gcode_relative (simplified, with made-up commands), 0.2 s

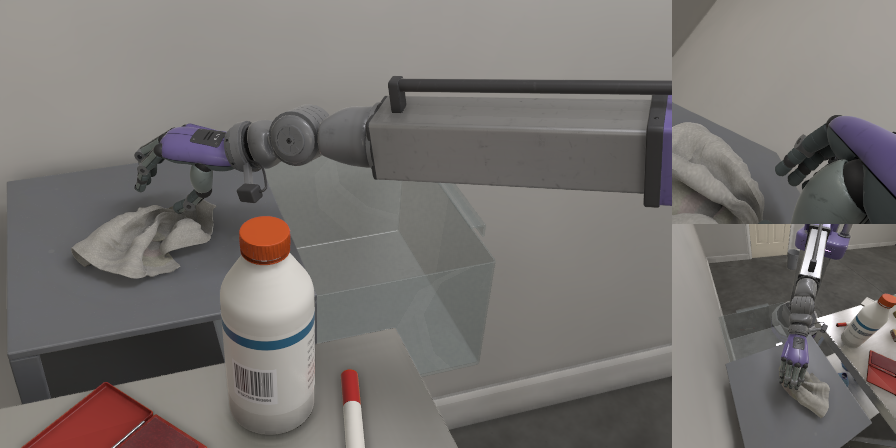R 973 206 279, 48 11 -87, 83 24 50, 42, tips 15 19 122, 21 76 122, 4 76 123, -13 77 119, -28 79 107. Camera 282 907 942, 41 -69 -60, -85 -52 1

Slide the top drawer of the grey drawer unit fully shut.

G91 G1 X-11.3 Y-12.4 Z26.8 A0.0 B0.0 C0.0 S42.3
